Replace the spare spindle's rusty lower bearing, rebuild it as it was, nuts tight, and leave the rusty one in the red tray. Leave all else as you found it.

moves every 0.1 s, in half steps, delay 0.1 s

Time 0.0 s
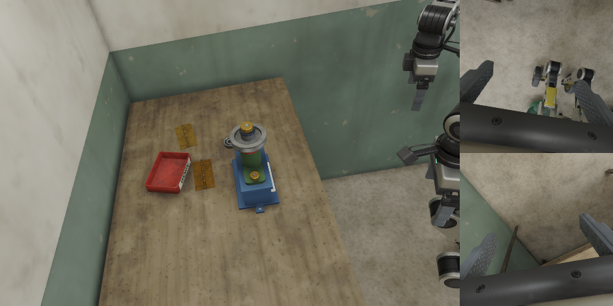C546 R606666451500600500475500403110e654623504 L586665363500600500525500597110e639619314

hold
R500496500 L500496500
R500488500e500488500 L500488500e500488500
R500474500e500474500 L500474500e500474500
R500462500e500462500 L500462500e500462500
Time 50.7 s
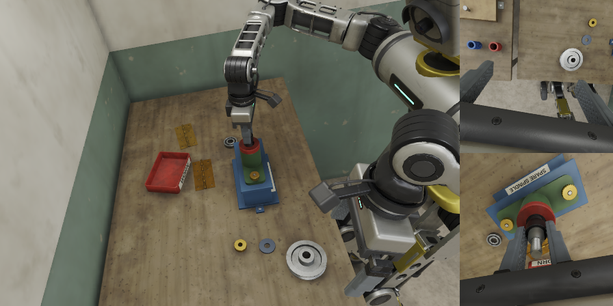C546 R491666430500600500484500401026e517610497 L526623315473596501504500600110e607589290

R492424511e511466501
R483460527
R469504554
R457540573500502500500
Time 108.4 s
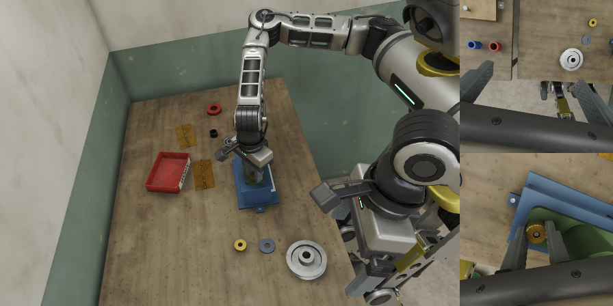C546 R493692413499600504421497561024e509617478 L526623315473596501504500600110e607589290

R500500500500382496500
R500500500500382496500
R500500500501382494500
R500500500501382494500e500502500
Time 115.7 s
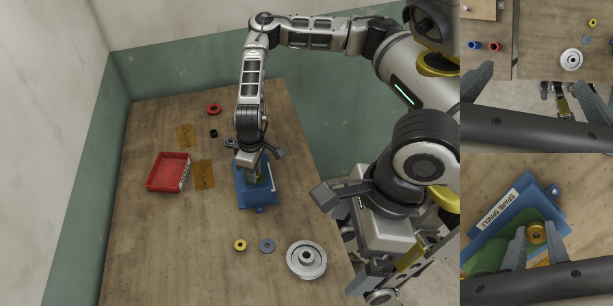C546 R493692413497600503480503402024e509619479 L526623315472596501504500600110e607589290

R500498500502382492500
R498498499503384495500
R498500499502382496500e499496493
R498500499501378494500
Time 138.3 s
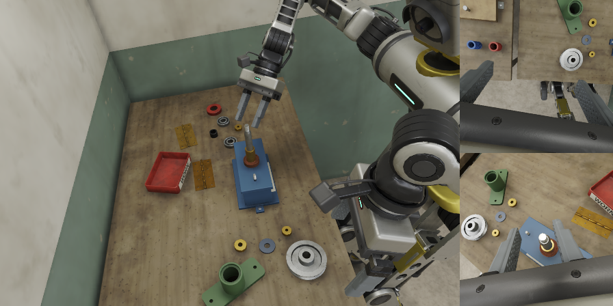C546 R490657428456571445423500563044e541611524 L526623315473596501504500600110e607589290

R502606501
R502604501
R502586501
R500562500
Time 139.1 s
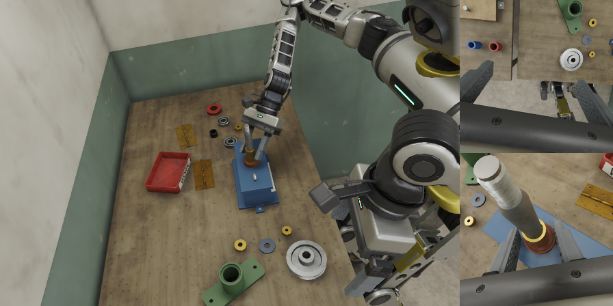C546 R490687429456571445422500563044e536623523 L526623315473596501504500600110e607589290

R500500500500500500460
R500500500500500500460
R500500500500500500471
hold
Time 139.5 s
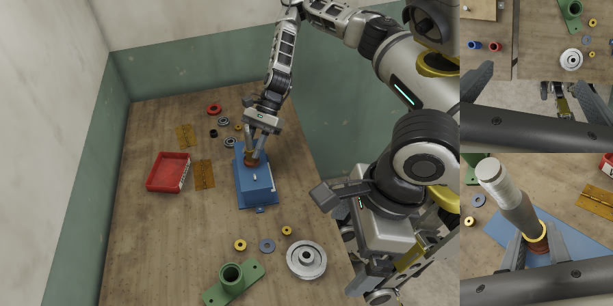C546 R490687428456571445422500563026e536623523 L526623315473596501504500600110e607589290

R500494500
R501470498
R499440497499500502500
R499414497
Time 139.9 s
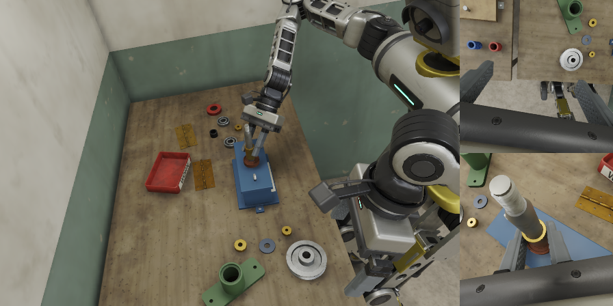C546 R490681428456571445423500563026e537621523 L526623315473596501504500600110e607589290

R501398498e519464508
R501390498
R499394497
R497408496
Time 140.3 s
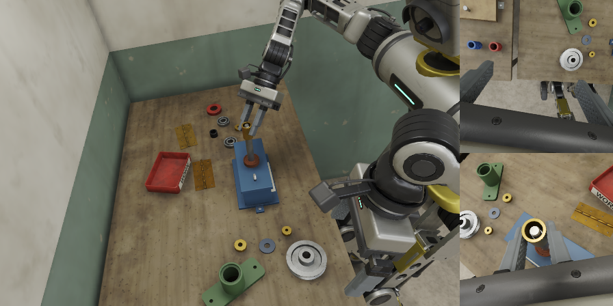C546 R490659428455571446423500563026e541614525 L526623315473596501504500600110e607589290

R489426492500498500500
R466468480500494500500
R443510466503490499500e453478460
R432542458503484499500e443486450
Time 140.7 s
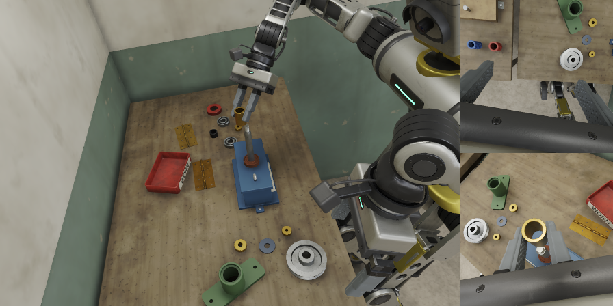C546 R483651424458572444420500560026e536610520 L526623315473596501504500600110e607589290

R428554456503478499500e440500446
R434568458501474498500e442518447
R439574461500474500500
R445580467500472500500
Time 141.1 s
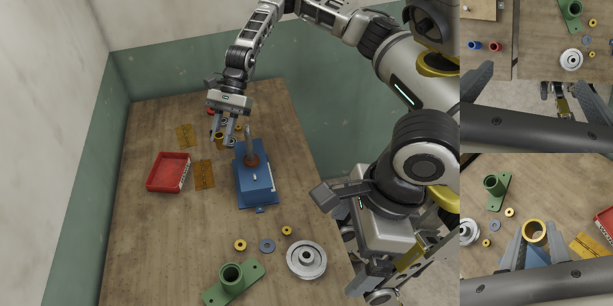C546 R469665415470573439411500545026e524612509 L526623315473596501504500600110e607589290

R451586470500472500500
R457592475499474502500
R466596480496474503500
R474600484496476503500
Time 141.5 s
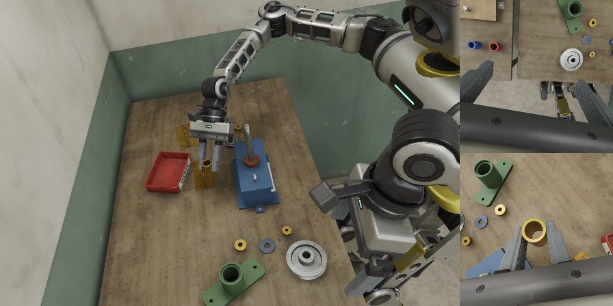C546 R460683409482572433403500526026e516627499 L526623315473596501504500600110e607589290

R481604490497480501500
R488604493499488502500
R495600497499494502500
R498580499
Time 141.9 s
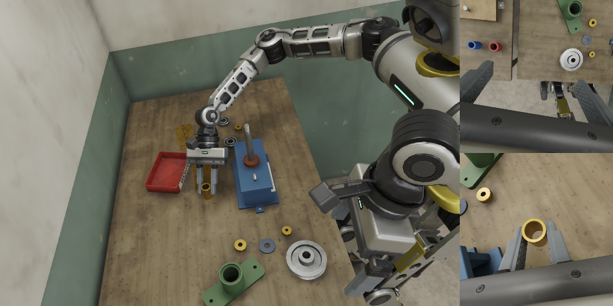C546 R457705407489571431401500516026e514642491 L526623315473596501504500600110e607589290

R499558502
R500530500
hold
hold
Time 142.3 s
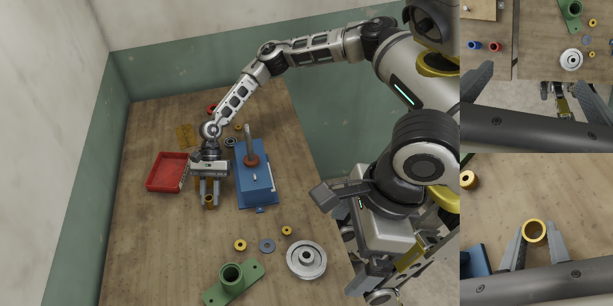C546 R457713407489571430401500516026e514647489 L526623315472596501504500600110e607589290

hold
R502502501500500500518
hold
hold
hold
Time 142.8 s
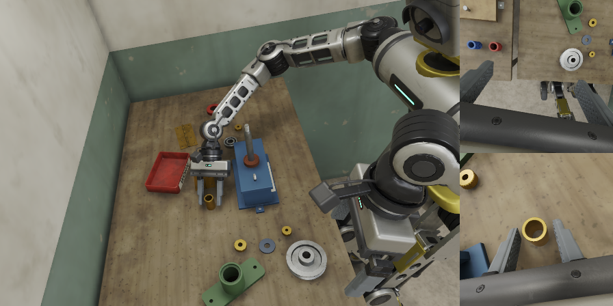C546 R457713407489571430401500516044e514647489 L526623315473596501504500600110e607589290

R498494499
R498468499
R500438500e494454515
R502410501501502498500e497438523
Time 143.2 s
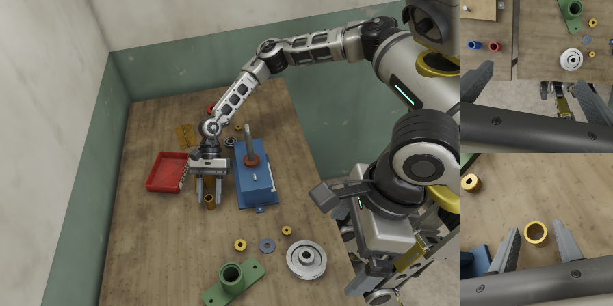C546 R457707407489571430401500516044e514643491 L526623315473596501504500600110e607589290

R502396501501504498503e499434524
R508392506503512499500
R517394511503520499504
R527398517503526499500
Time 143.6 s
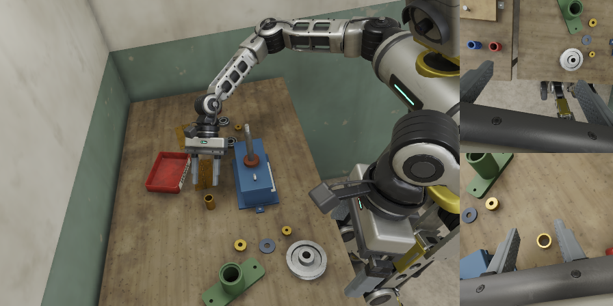C546 R459684408483572433403500524051e515627498 L526624315473596501504500600110e607589290

R537406524503528499504
R550416533500530500500
R565428541498532499504
R577446547498532499500
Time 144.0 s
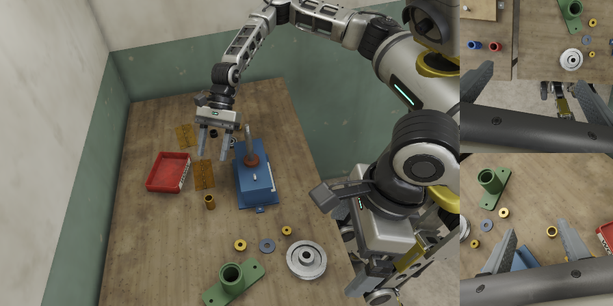C546 R469666415468572439411499545059e524613509 L526623315473596501504500600110e607589290

R582468550498530499500
R582498550497526501500
R575528546497522501500
R552560534498512499500
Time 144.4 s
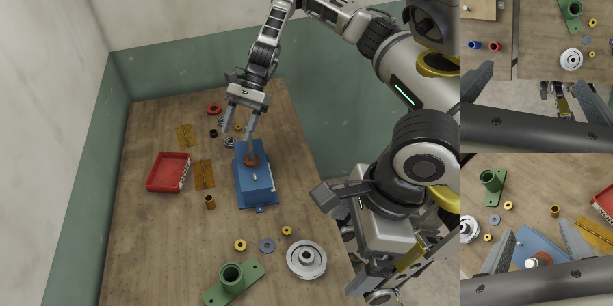C546 R486664426456571445421499561059e537614522 L526623315473596501504500600110e607589290

R526586518499504497503e508532511
R511604506
R502606501500500500500
R500590500
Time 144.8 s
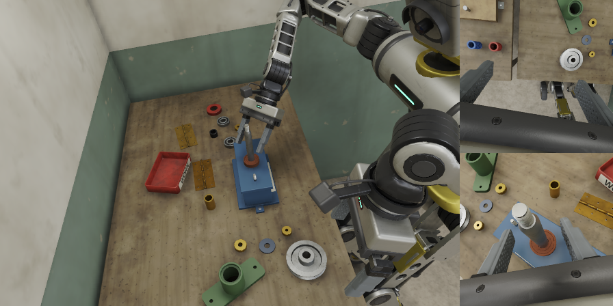C546 R490684428456571445422500563062e536622523 L526623315473596501504500600110e607589290

R500566500
R500536500
hold
hold
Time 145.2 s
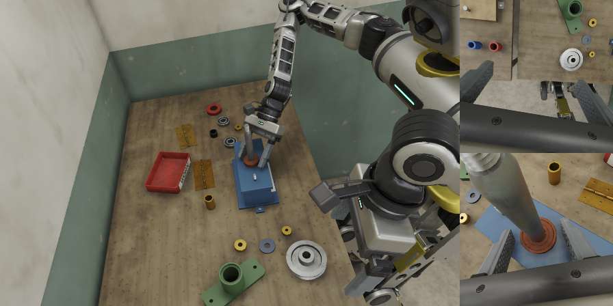C546 R490693428455571445422500563062e535626522 L526623315473596501504500600110e607589290

hold
hold
R500500500500500500460
R500500500500500500460
R500500500500500500460
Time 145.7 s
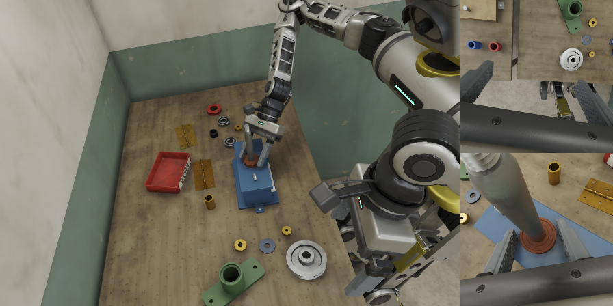C546 R490693428455571445422500563045e535626522 L526623315473596501504500600110e607589290

R502500501500500500490
R500498500500500500490
R500490500500500500490
R500480500
R500462500
R500446500499500502500
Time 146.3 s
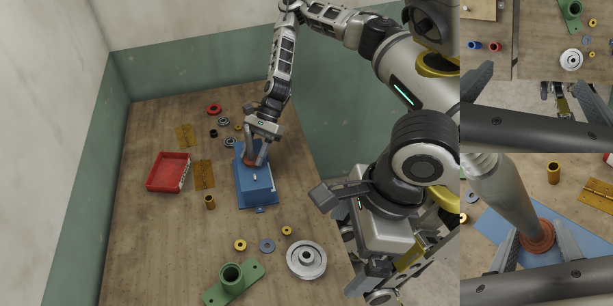C546 R489692428456572446422500563045e535625522 L526624315473596501504500600110e607589290

R501440498
R504434502
R504436502
R502442501
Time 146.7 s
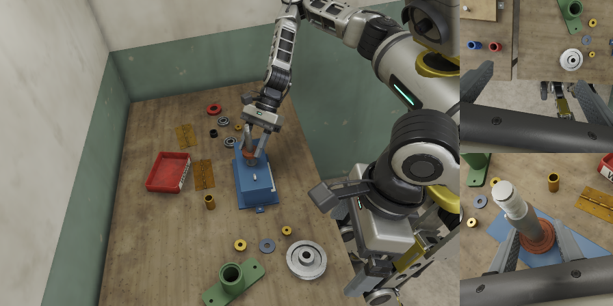C546 R490681428456572446422500563045e538621524 L526624315473596501504500600110e607589290

R502444501
R502444501
R502444501
R502446501
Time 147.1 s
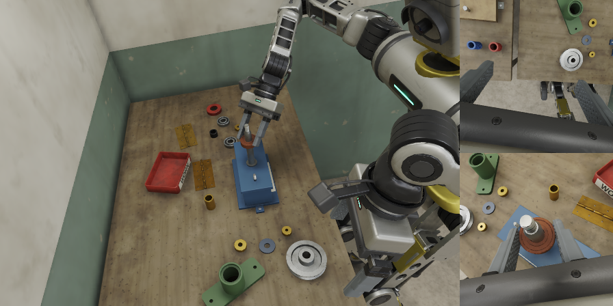C546 R490672428456572446422500563045e539619524 L526624315473596501504500600110e607589290

R502446501
R502446501e510480503
R502446501
R504454502
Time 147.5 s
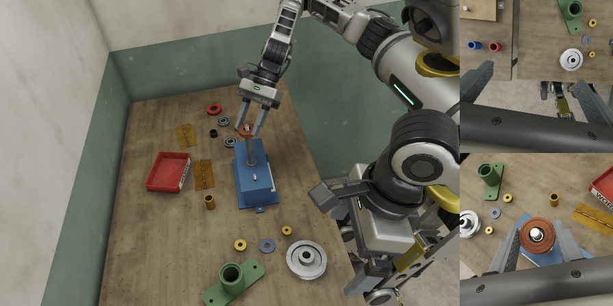C546 R490660428455571445422500563045e541614525 L526623315473596501504500600110e607589290

R498466499
R498470499
R500480500
hold
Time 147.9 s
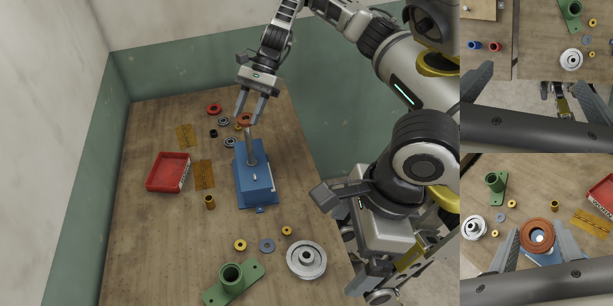C546 R490653428456571445422500563045e542613525 L526624315473596501504500600110e607589290

hold
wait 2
B500500499
B500500489
B500500471
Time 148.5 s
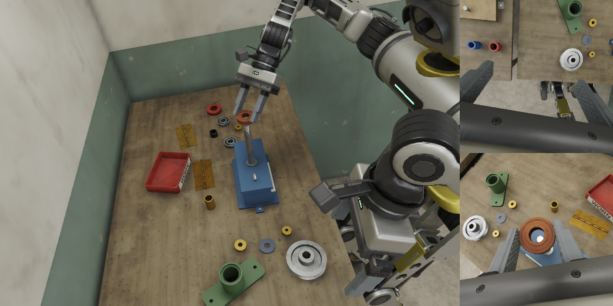C546 R490652428455571445422500563045e542613525 L526623315473596501504500600110e607589290

L499500502 B500500455
R501500503 L498500504500502500500 B500500449
B500500454
B500500468
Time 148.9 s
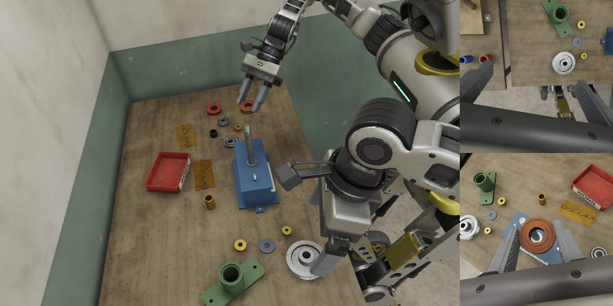C546 R493652443449571452431500573045e559613533 L514624327473596505518500598110e589589292

hold
R499498497 L502500496
hold
hold
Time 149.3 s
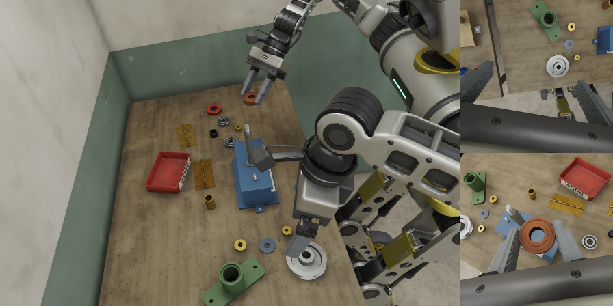C546 R494652447447571454434500575045e562613534 L511624330473596506522500598110e587589292

hold
R482492500500502500500
R459486497500504500500
R433502494501508498500
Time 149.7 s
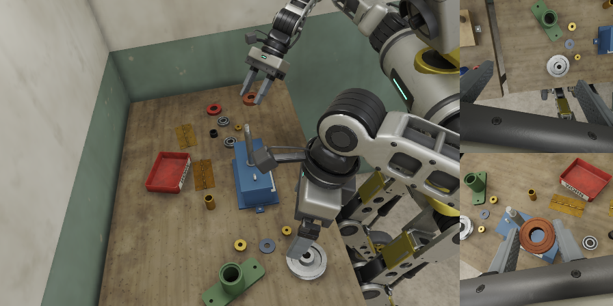C546 R492651447447571454435500576045e559611533 L511623330473596506522500598110e587589292

R412522495501514498500
R403538495501520498500e436484458
R403542495501522498500
R405546495503524499500
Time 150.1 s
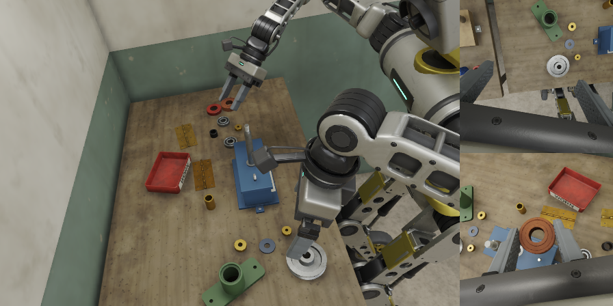C546 R473656446443572461444501583045e546609524 L511624330473596506522500598110e587589292

R407550496503526499500
R409552497500526500500
R412552496499526502500e443516441
R412554496501526503500
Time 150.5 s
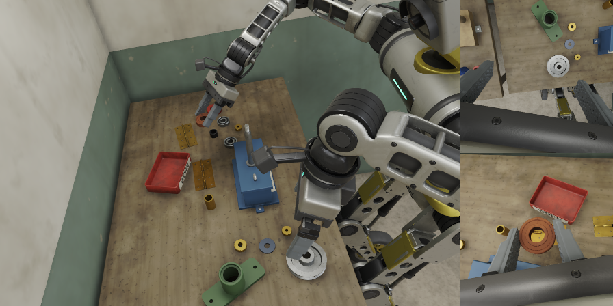C546 R454667445438573472459500591045e533611512 L511623330473596506522500598110e587589292

R412558495501526503500
R414564496498524504500
R418566497498522504500
R422570498500520504500
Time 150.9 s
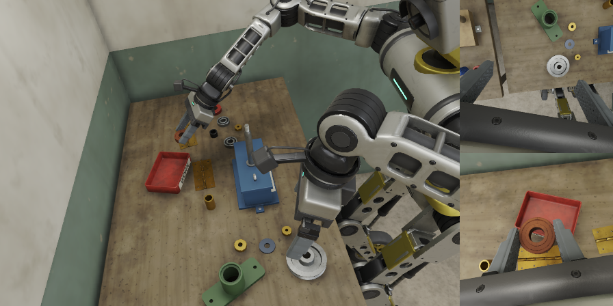C546 R435679443433572483476500597045e522620497 L511624330473596506522500598110e587589292

R429572497500516504500
R447574497500510504500e478554434
R464568499
R482542500
